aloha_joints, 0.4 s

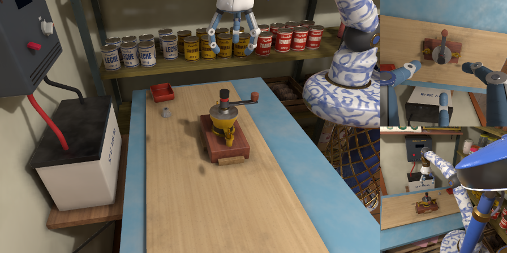R joints -14 36 10 47 -6 98 -46, 574 171 348, -1 -1 -100, 39 92 -1, 80, tips 0 -53 147, 39 23 147, -39 23 147. Torso joints 554. Base. Camera 771 828 593, -9 -80 -60, -99 14 -5
[-0.246, 0.634, 0.170, 0.822, -0.105, 1.703, -0.804, 0.56, 0.000, -0.053, 0.147, 0.039, 0.023, 0.147, -0.039, 0.023, 0.147, 0.554, 0.000, 0.000, 0.000]

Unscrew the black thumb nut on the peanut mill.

[-0.227, 0.640, 0.145, 1.032, -0.095, 1.472, -0.702, 0.34, 0.000, -0.037, 0.147, 0.025, 0.015, 0.147, -0.025, 0.015, 0.147, 0.554, 0.000, 0.000, 0.001]
